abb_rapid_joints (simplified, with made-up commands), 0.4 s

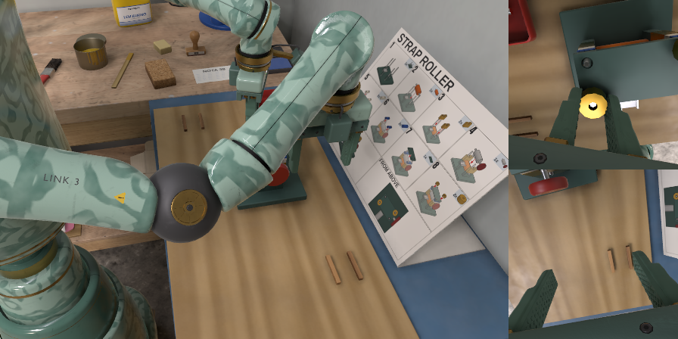R joints 69 10 -40 67 158 156 58, 568 -144 210, 0 0 -100, 100 -1 0, 80. L joints 80 18 -82 81 113 -112 75, 505 73 149, 1 0 -100, -38 -93 0, 25. Torso joints 421. Base. Camera 330 -609 686, 19 69 -70, 97 -23 3
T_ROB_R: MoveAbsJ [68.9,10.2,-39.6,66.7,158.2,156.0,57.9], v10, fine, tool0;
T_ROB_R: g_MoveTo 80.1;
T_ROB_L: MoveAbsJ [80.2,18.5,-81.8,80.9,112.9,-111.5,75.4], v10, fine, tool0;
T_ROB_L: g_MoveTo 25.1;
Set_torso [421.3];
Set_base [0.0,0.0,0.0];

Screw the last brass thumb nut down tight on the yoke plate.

T_ROB_R: MoveAbsJ [69.1,10.3,-39.8,66.9,158.3,156.3,57.8], v10, fine, tool0;
T_ROB_L: MoveAbsJ [75.5,17.4,-74.5,80.9,111.6,-119.0,24.1], v80, fine, tool0;
T_ROB_L: g_MoveTo 15.8;
Set_torso [420.0];
Set_base [0.0,-0.1,0.0];
